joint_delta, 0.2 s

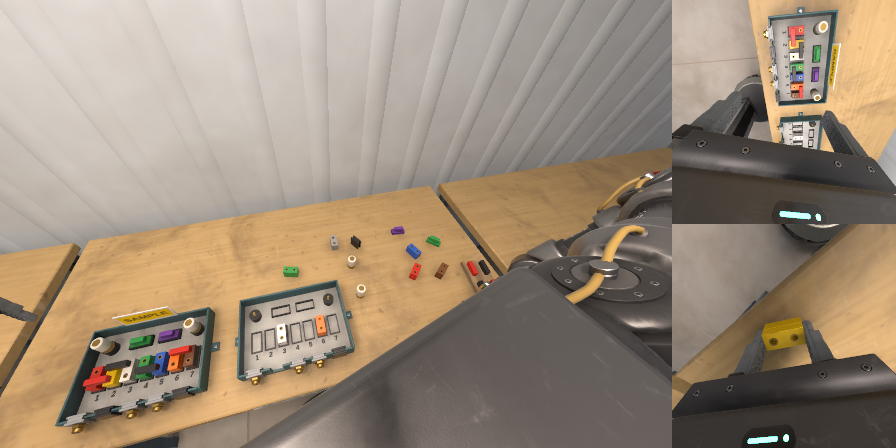R joints 57 86 -133 121 -17 -32 -38, 136 -491 26, 0 0 -100, 64 77 0, 49. L joints 132 52 -127 124 -74 19 -147, 430 370 373, 0 0 -100, 84 -54 0, 110. Torso joints 913. Base. Head -28 49. Camera 119 -37 756, 58 -31 -75, -48 -88 0

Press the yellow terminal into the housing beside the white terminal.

R510518509516477498501490 L500500500501500500500500 B500500500
